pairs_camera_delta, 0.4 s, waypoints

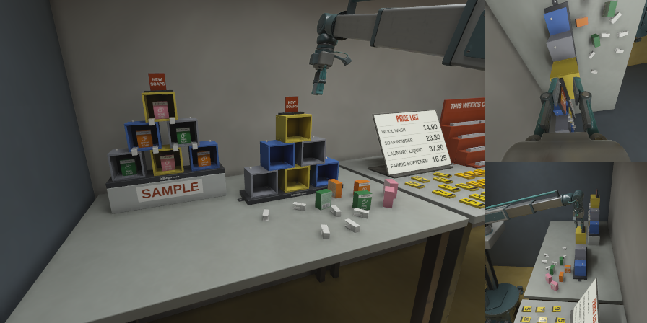R 288 -273 885, -12 96 25, 11 26 -96, 24. Base. Camera 400, -4 -96 -27

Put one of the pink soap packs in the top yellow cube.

position x=+93 y=+148 z=-42 rotation rx=-3.4 ry=-9.8 rz=+23.2 grip=+42 | base forward=+0 left=+0 turn_left=+0.0
